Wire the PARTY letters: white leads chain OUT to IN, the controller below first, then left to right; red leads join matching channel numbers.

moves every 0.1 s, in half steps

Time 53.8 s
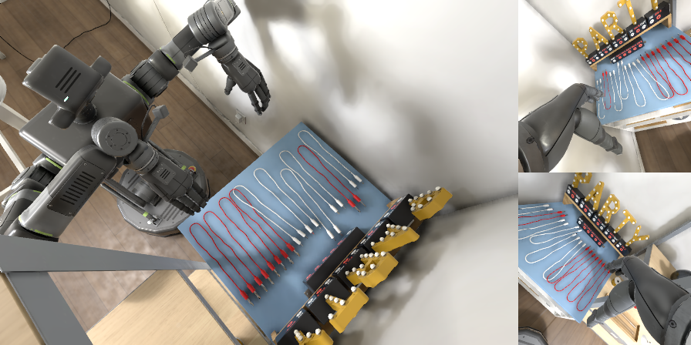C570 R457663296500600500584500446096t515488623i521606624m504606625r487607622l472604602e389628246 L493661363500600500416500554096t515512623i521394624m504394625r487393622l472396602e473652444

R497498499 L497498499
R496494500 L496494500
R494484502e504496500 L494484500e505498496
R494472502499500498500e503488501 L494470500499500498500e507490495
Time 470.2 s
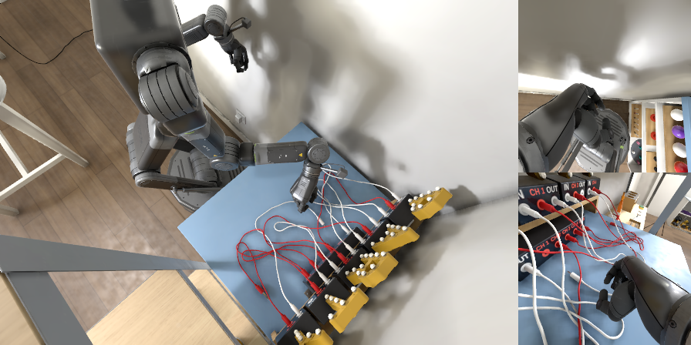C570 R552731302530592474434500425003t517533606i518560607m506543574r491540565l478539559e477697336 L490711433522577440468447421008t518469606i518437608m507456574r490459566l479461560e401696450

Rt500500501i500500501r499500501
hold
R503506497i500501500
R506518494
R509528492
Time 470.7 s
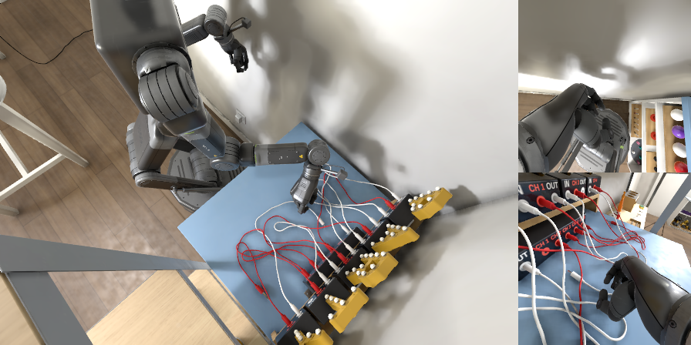C570 R553733301529592474434500425003t517534607i518561608m506543574r490540566l478539559e478697336 L490711433522577440468447421008t518469606i518437608m507456574r490459566l479461560e401696450

R512534489
R509530489
R504524496
R500514500
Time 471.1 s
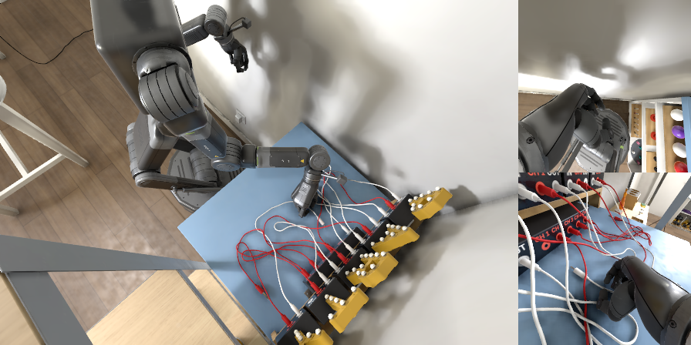C570 R554739299530592474434500425003t518534606i518561608m506543574r490540566l478539559e479696335 L490711433522577440468447421008t518469606i518437608m507456574r490459566l479461560e401696450

hold
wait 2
Rt499502500i500497500
Rt499504500i500495500
hold
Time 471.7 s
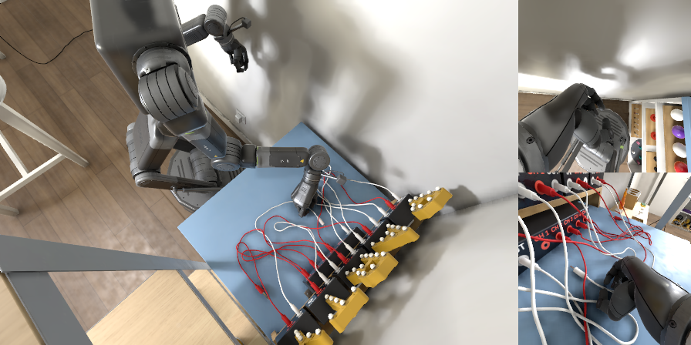C570 R554739299530592474434501425001t518535606i518559608m506543574r490540566l478539559e479696336 L490711433522577440468447421008t518469606i518437608m507456574r490459566l479461560e401696450

Rt500503500i501495500
Ri501495500
Rt500502500
Ri500496500
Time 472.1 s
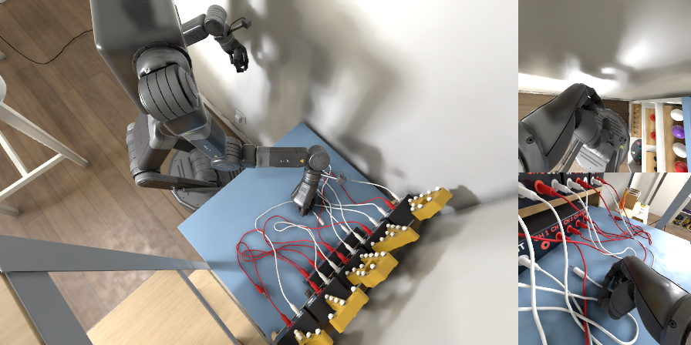C570 R554739299530592474434501425000t518538606i519553608m506543574r490540566l478539559e479696336 L490711433522577440468447421008t518469606i518437608m507456574r490459566l479461560e401696450

R500502500t499503500i500496499
Rt499504500i500495499
hold
Rt500504497i501495497r500500499
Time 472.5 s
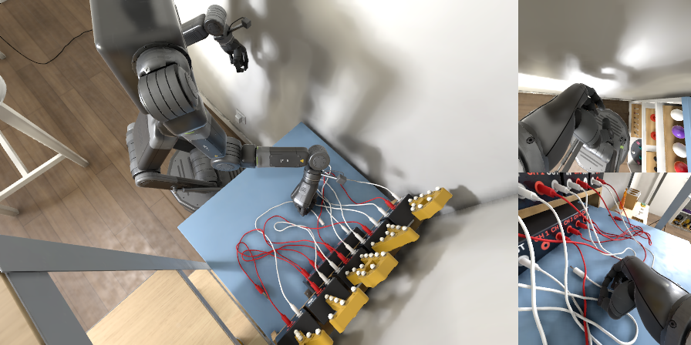C570 R554739299530592474434501425000t518539607i519552609m506543574r490540566l478539559e479696336 L490711433522577440468447421008t518469606i518437608m507456574r490459566l479461560e401696450

Rt501509494i502491493m500500497r500500497l501501497
Rt501513492i503487491
Rm500500497r500500497
Rm500500497r500500497l501500498
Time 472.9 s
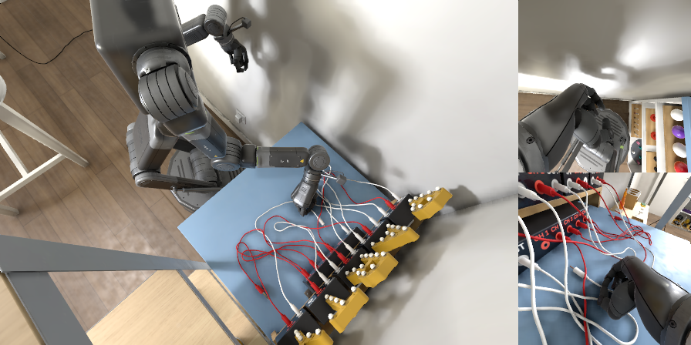C570 R554739299530592474434501425000t518539606i519551608m506543571r490540563l479540557e479696335 L490711433522577440468447421008t518469606i518437608m507456574r490459566l479461560e401696450

Rm500500497l500500498
Rm500500497r500500497l500500498
Rm500500497r500501497l500500498
R497502503500498500500m500500497l500501498
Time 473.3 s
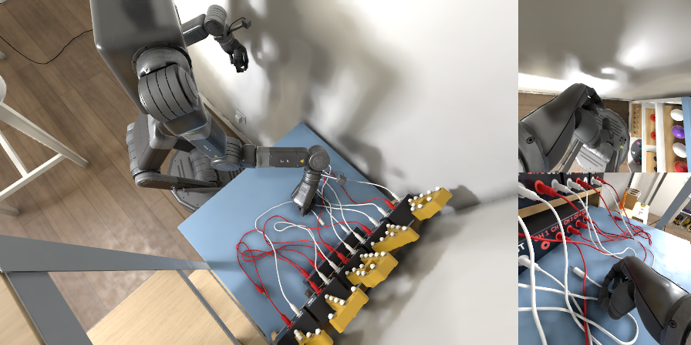C570 R554739299530592474434501425000t518539606i519551608m506543567r490540560l478540554e479696335 L490711433522577440468447421008t518469606i518437608m507456574r490459566l479461560e401696450

R491502505500494500500m500500497r500501497l500501498
R483502511500490500500m500500497l500501498
R471502516501484501500m500501498r500501498e455512490
R463502519500480500500l500501499
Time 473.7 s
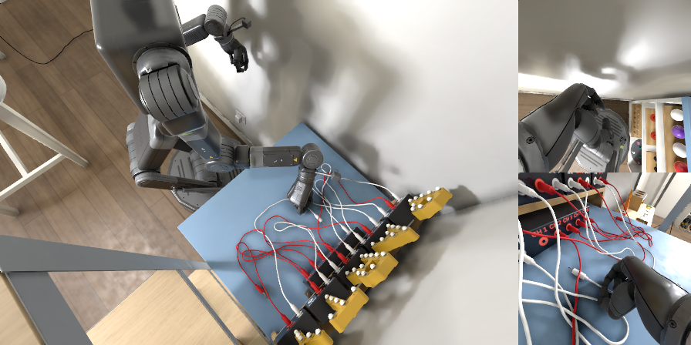C570 R550739301532592477440501420000t518539606i519551608m506544563r490541557l478541552e473698335 L490711433522577440468447421008t518469606i518437608m507456574r490459566l479461560e401696450

R459502514499478501500m500501499r500501499
R457502510499478501500r500502499
R456502506501478501500
R460502505501480501500
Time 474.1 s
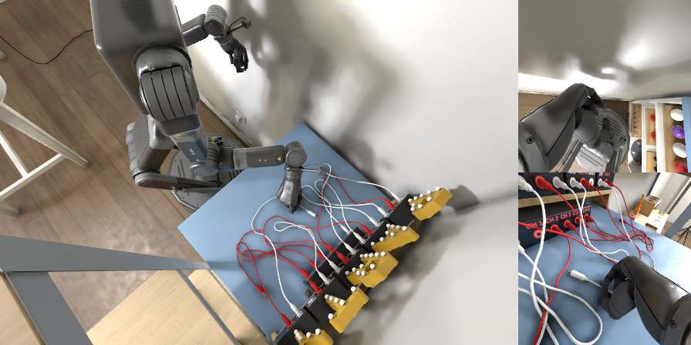C570 R543739303535592481451500413000t518539606i519551608m506545563r490543556l478542551e460700332 L490711433522577440468447421008t518469606i518437608m507456574r490459566l479461560e401696450

R470502503500484500500
R483502502500490500500
hold
R497502503
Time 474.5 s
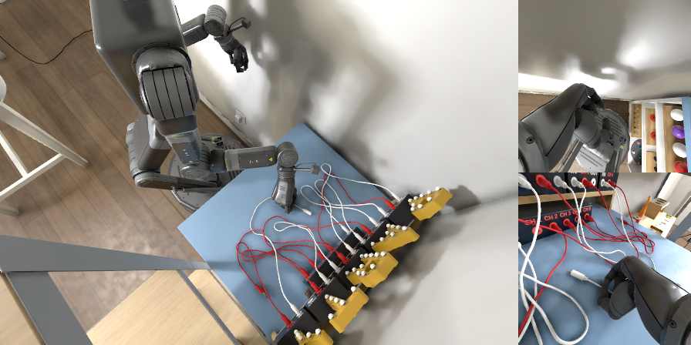C570 R539739303536592484458501409000t518539606i519551608m506545563r490543556l478542551e454700330 L490711433522577440468447421008t518469606i518437608m507456574r490459566l479461560e402696450

hold
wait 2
Rt500508495i501494495m500500502r500499502l501499501
Rt500499499i500504498m500499507r500499504l501499503
Rt499493500i499511500r500497507l501498504
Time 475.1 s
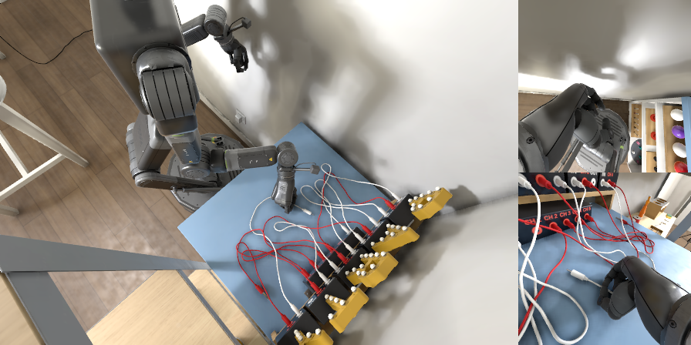C570 R538739303536592484458501409000t518539606i519552607m506544565r490542558l478541552e453700330 L490711433522577440468447421008t518469606i518437608m507456574r490459566l479461560e402696450

Rt499491501i498512501m500499509r500498508l501498507
Rt499490502
Ri499506501r500500502
Rt499495501i499504501r500500501
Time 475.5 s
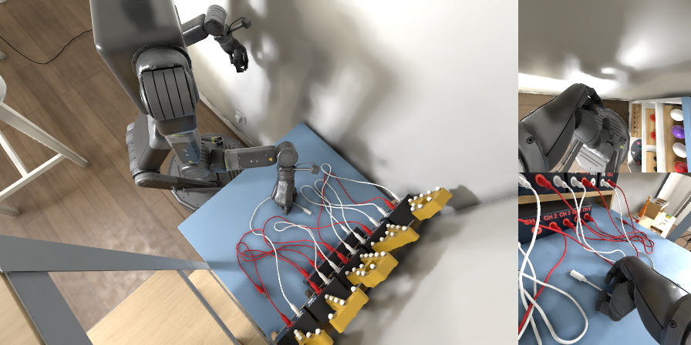C570 R538739303536592484458501409008t518530606i518563608m507543574r490540565l479539559e453700330 L490711433522577440468447421008t518469606i518437608m507456574r490459566l479461560e401696450

hold
R503494500t500501499i500498499
R503486500t500507498i501493498m500500498r500500498l500500498
R503470500t501512495i502489495m500500497r500500497
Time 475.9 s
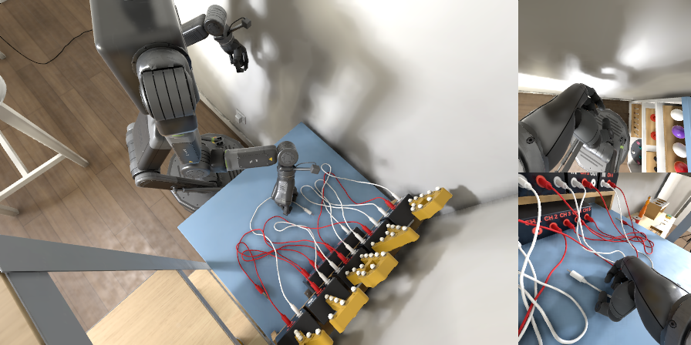C570 R538738303536592484458501409007t517531605i518562607m507543574r490540565l479539559e454700330 L490711433522577440468447421008t518469606i518437608m507456574r490459566l479461560e402696450

R500460500t501511496i502490496m500500497l501500497
R500462500t500496502i499505502m500500502r500500502l500500502e503498492
R500474500m500500502r500500502l500500502
R501486501m500500502
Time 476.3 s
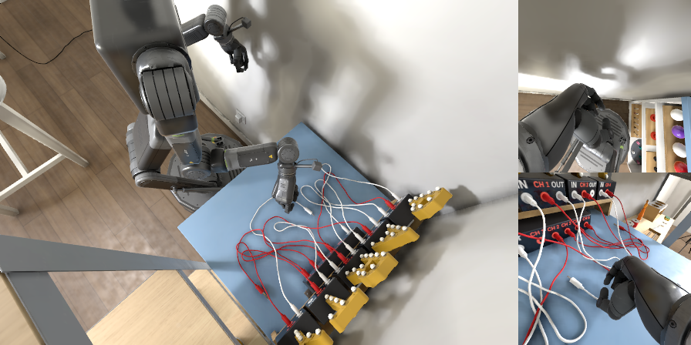C570 R538731303536592484458501409002t518534605i518560607m507543573r490540565l479539559e454699329 L490711433522577440468447421008t518469606i518437608m507456574r490459566l479461560e401696450

Rm500501501r500500501l500500501
hold
hold
R516504496500508497500t500499500i500501500
